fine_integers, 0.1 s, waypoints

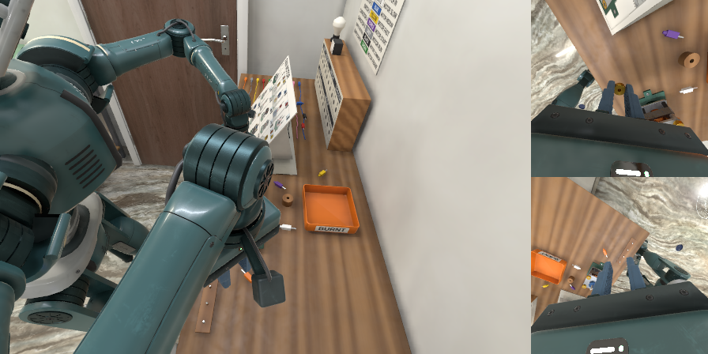R 362 -297 320, 0 0 -100, -89 -46 0, 26. L 431 132 121, 0 -1 -100, 61 -79 1, 18. Base. Camera 344 -461 687, 20 66 -72, 97 -23 7
36196,-29727,31978,-26854,16233,-23,2599,43127,13226,12082,29668,10084,2,1818,0,0,0

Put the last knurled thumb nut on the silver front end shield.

36260,-29786,32024,-26876,16200,-29,2599,41983,5774,13944,29293,10988,-38,947,-8,17,2
